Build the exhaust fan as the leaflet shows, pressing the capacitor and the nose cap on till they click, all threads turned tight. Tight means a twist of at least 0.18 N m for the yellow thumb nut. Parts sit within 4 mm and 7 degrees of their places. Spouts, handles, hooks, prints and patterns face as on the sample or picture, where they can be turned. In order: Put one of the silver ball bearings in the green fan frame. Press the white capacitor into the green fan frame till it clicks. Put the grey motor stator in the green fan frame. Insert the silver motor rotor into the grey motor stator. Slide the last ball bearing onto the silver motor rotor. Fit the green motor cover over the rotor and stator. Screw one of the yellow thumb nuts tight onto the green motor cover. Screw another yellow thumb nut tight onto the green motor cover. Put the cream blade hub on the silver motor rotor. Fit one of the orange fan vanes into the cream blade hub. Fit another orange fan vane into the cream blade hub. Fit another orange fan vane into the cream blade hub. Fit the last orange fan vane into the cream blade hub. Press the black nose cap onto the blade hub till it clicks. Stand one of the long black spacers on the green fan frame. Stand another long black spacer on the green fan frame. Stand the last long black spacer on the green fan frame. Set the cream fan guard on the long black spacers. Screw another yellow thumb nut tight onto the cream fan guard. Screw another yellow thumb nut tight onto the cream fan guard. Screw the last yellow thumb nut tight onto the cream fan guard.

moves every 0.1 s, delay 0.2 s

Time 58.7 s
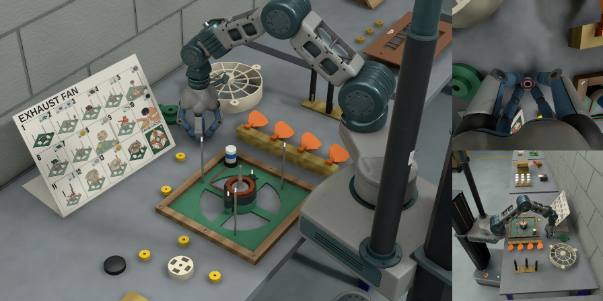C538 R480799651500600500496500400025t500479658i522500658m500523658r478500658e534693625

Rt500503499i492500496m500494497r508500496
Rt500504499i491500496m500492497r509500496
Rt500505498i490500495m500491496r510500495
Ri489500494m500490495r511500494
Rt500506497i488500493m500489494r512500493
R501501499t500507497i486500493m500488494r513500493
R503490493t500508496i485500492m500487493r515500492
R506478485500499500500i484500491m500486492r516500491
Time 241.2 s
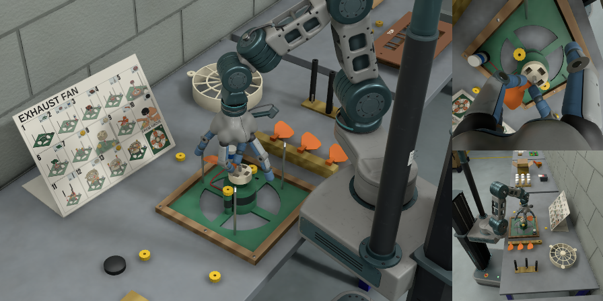C538 R503773585500600500451500413011t500485656i598500656m500515657r401500656e562668598

hold
R500500500
R500499500t500504499m500493497r501500500
Rt500501500m500497499r501500500
Rt500499500m500501500r499500500
Rt500497500m500503500r499500500
Rt500497499m500503499
hold
Rt500498500i509500496m500502500r492500495
R500498500t500498501i515500492m500502501r484500490
R500488500t500498501i515500491m500502501r482500488
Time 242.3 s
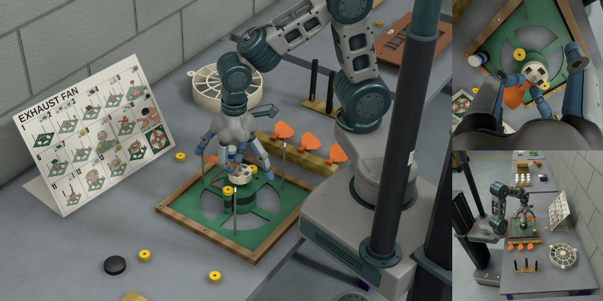C538 R503773585500600500451500413017t500482656i598500656m500518656r401500656e562668598

R501476501i517500488r486500490
R502468504500503500500t500499500r489500491
R504469508500508500500t500498500i510500492m500502500
R510484518500517499500r495500496
R516502529500527499500
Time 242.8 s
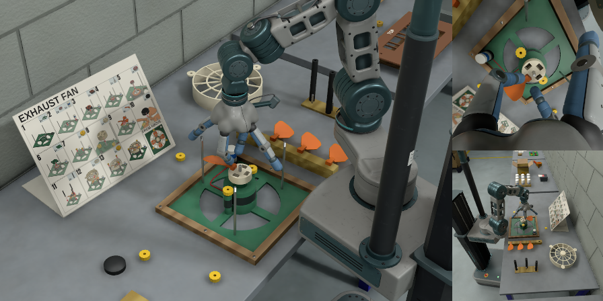C538 R504763586499600500448499415022t500479657i620500642m500520657r380500641e569667599

R520514538500536500500
R523520543501541500500i501500499
R525522545500542499500
R525523546500542500500
R524523546500543500500e508504511
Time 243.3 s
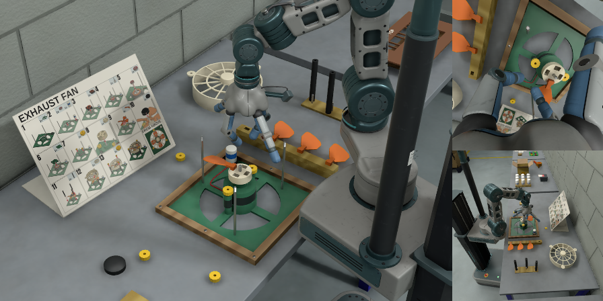C538 R512765602500600500413500451025t500478657i623500639m500522657r376500638e576666602

R524522545501543500500e505505512
R525523545501542500500
R522525543500540500500
R518525534500532500500
R513522524501522500500
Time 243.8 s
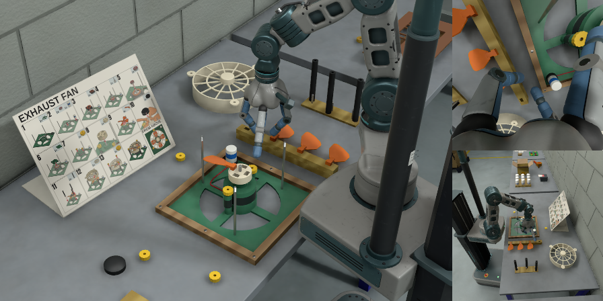C538 R525777626500600500404500528025t500478657i624500638m500522657r376500638e579668608

R506514511501511500500
R502505503
R500500500
hold
hold
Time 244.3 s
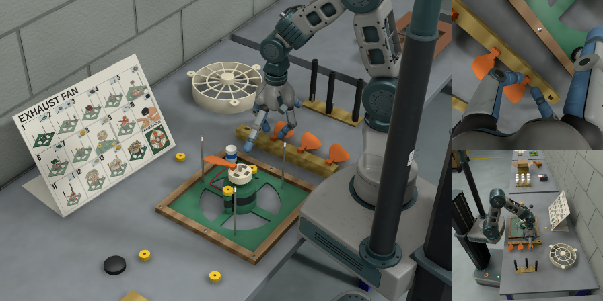C538 R531787637500600500420500560025t500478657i624500638m500522657r376500638e576670613

hold
hold
R500505500
R500511500
R500512500
R499509500
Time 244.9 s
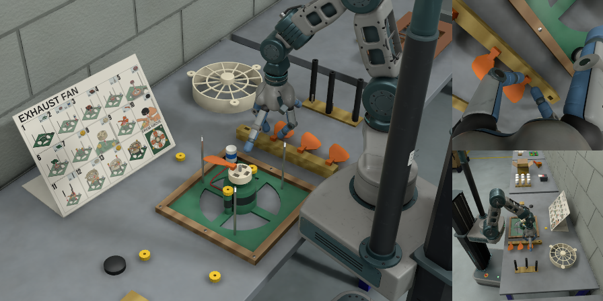C538 R531788637500600500419500559025t500478657i624500638m500522657r376500638e574671614

R500505500
hold
hold
Rt500504500m500496500
R500501500
Rt500504500m500496500
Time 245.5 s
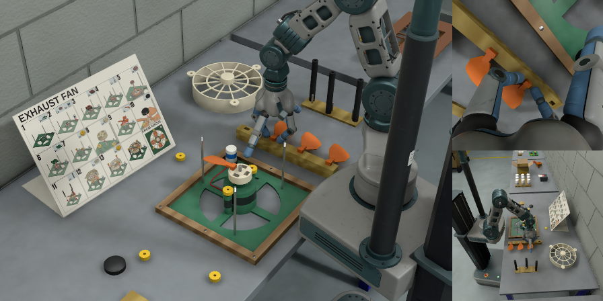C538 R531791637500600500419500559025t500478657i624500638m500522657r376500638e572672615

R500502500t500504500m500496500
Rt500505500m500496500
Rm500496500
Rm500501500
Rt500502499m500496498
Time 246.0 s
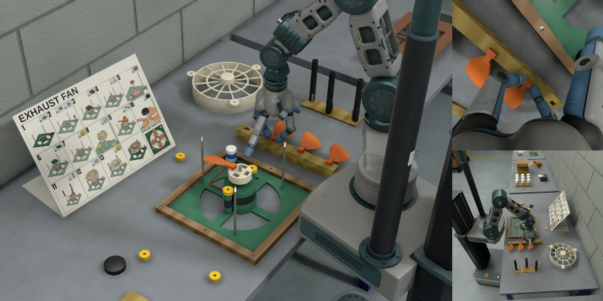C538 R531791637500600500419500559014t500484657i624500638m500517657r376500638e572672615

R499501500t500505497i497500503m500491495r503500503
R499495500t500506496i493500506m500489494r507500506
R499488500500501500500i493500506m500489495r507500506
R499482497500503501500i493500506r507500506
R497478491500507500500i493500505m500490496r507500505
R493472479500515500500t500506498i493500505r507500505
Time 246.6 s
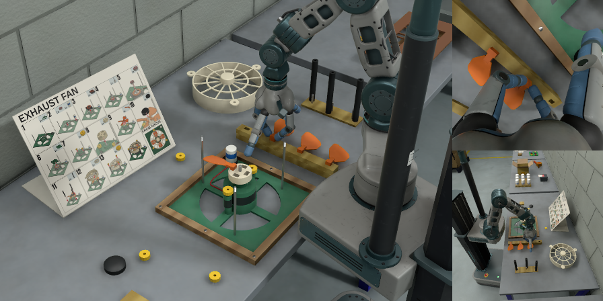C538 R531789637500600500420500560011t500485656i619500643m500515656r382500643e574671614

R489467468500524500500i493500505r507500505
R487464462500528500500i493500505r507500505
R486463460500529500500
R486464460499529499500i497500501m500490495r502500501
R486464460499530499500i502500499r498500498
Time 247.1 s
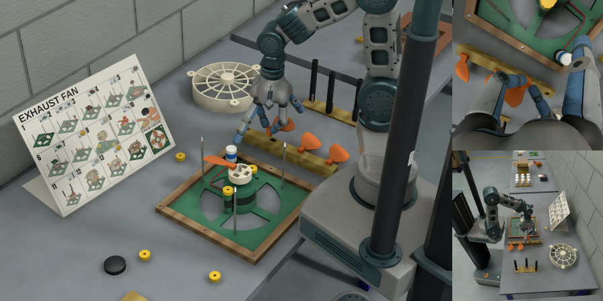C538 R526773625499600501443499582011t500485657i609500650m500515657r391500650e583667606

R486465462499529500500i501500499r498500498
R487469462499528500500i497500501r502500501
R487484462499528500500i498500501r506500503
R486502461500529499500i496500502r507500504
R485518459500530499500i495500503
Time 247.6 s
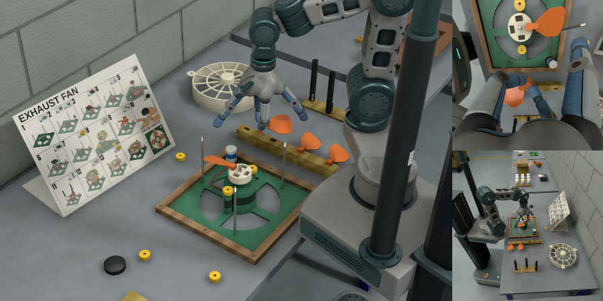C538 R519755604500600500492500600011t500486657i606500652m500515657r393500651e588666602

R485527459499530500500r505500502
R489528466499526501500
R492522475499519501500
R496512487499510501500
hold
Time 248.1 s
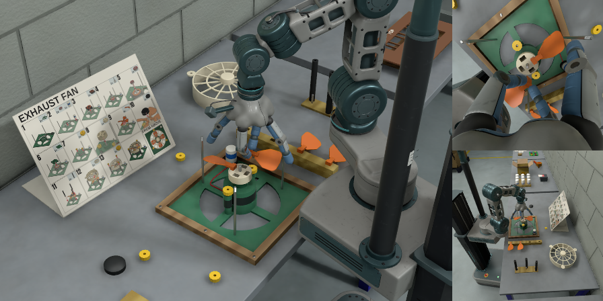C538 R512764582500600501546499589011t500486657i600500655m500515657r402500655e573666599

R500501500500500500500
R500500501500500500500
hold
hold
hold
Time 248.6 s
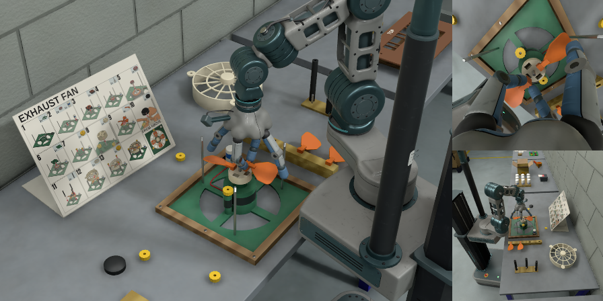C538 R511767580500600500551500586011t500486657i600500655m500515657r402500655e571666598

hold
R501504500
R502508500
R501510500
R500509500
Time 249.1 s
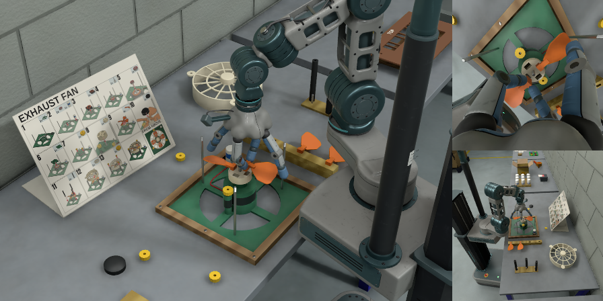C538 R512768580500600500551500586011t500486657i600500655m500515657r402500655e571666598

hold
hold
hold
R499503500
R499506501
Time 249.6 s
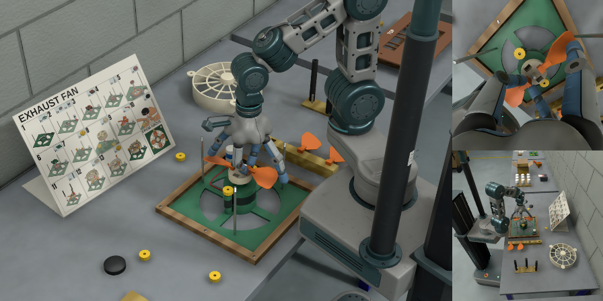C538 R512770580500600500551500586011t500486657i600500655m500515657r402500655e570666598

R499508501
R499508500
R500505500
hold
hold
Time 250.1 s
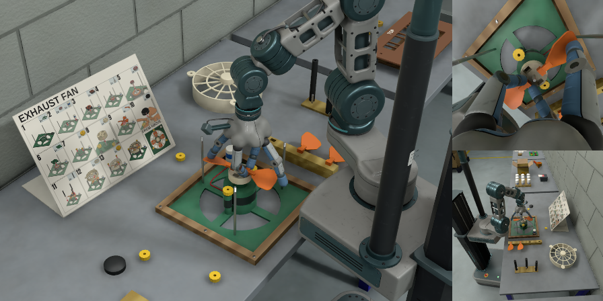C538 R511773581500600500551500586011t500486657i600500655m500515657r402500655e568666597

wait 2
R500500500
R500499500t500504498i500500499m500492496
Rt500501500i500500499m500497499
R500500500500499500500t500499500i500500501m500501500
Rt500497500m500503500
Rt500496500m500505500
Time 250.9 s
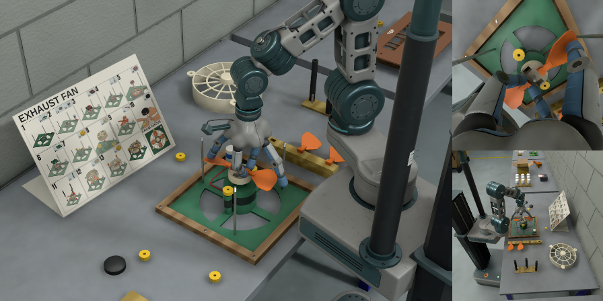C538 R511773581500600500551500586012t500485657i600500655m500516657r402500655e568666597

Ri502500499
Rt500498500i501500499m500502500
R500499500i503500498
R500493499i501500499
R500489499t500505500i522500483m500495500r474500483
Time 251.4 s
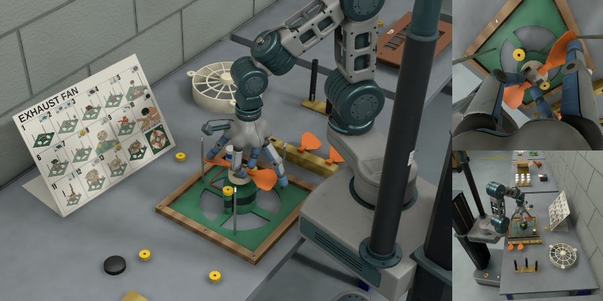C538 R511773581500600500550500586020t500481657i602500655m500520657r402500655e568666597

R500492499
Rt500505500
R500499500t500505500m500495500
Rt500505500m500495500
Rt500505500m500495500
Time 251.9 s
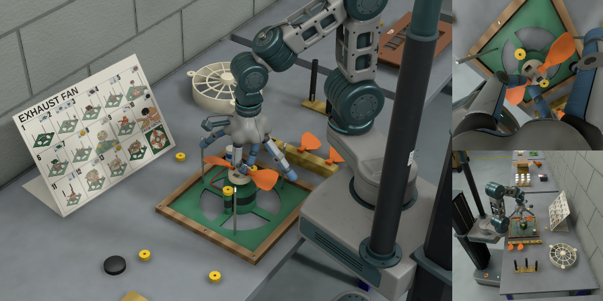C538 R511770580500600500550500586011t500486657i622500639m500515657r378500640e570666598

R500501500t500505500m500495500
R500503500t500505500m500495500
R500506500m500495500
R500508500t500507496i500500501m500489494r501500500
R500509500t500505498i496500504m500493497r506500505
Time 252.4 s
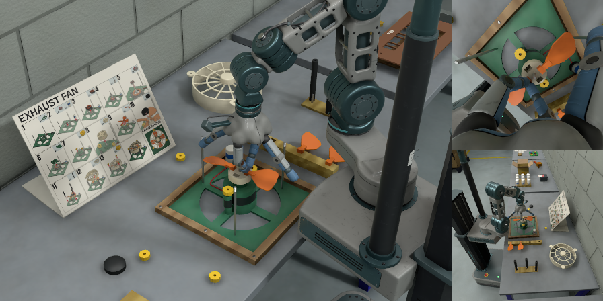C538 R511770580500600500550500586000t500493658i624500638m500509658r376500639e569666598

R500511500t500514492m500479487
R500514501t500524484i493500506m500466474r507500505
R499514501t500529478i493500505m500459464r507500505
R499514501i493500505r507500505
Ri493500505m500459465r507500505
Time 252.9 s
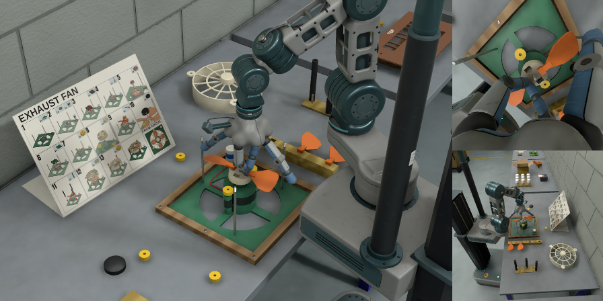C538 R512771580499600500551500586000t500494658i618500643m500508658r385500645e569666597

Ri493500505r507500505
R499513501t500528479i494500504r506500504
R499504501t500520485i501500500m500469476r499500500
R501495502500499499500t500502495i509500493m500491492r489500493
R509486506500493500500t500490499i513500490m500508499r486500490
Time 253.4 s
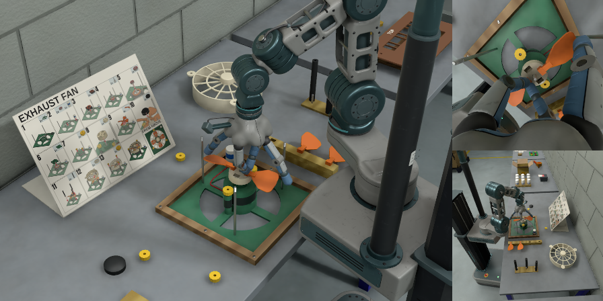C538 R512771580500600500551500586000t500494657i609500649m500509658r393500651e569666597

R519478511500485500500t500493501i512500490m500506500r489500491
R530475517500477500500t500486502i507500494m500515502r493500494
R537475520500472500500r495500496
R541477522500470500500
R541481523500469499500t500498500
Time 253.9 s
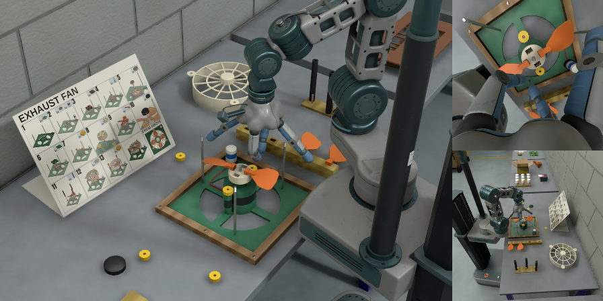C538 R520762586500600500527500596017t500482657i623500639m500517657r378500640e581666601

R500500500500500500500
hold
hold
hold
hold
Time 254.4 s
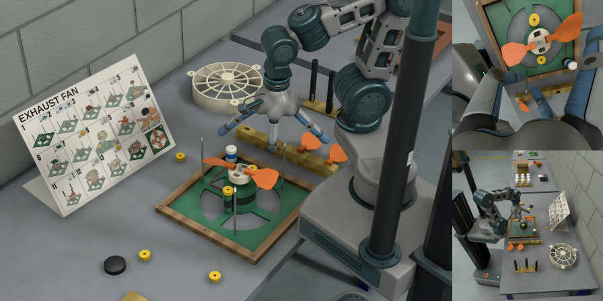C538 R526759589499600500511500599026t500478657i624500638m500523657r376500638e594668604

hold
hold
hold
hold
hold
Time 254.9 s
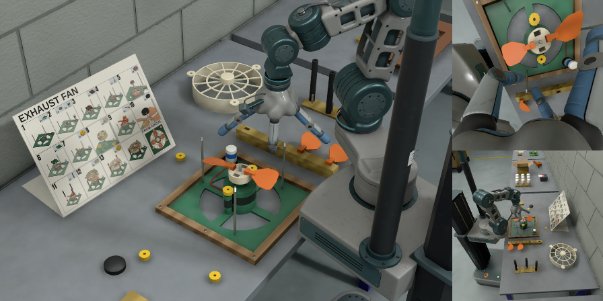C538 R527758589499600500511500599026t500478657i624500638m500523657r376500638e594668604

Re497494496
hold
hold
hold
hold
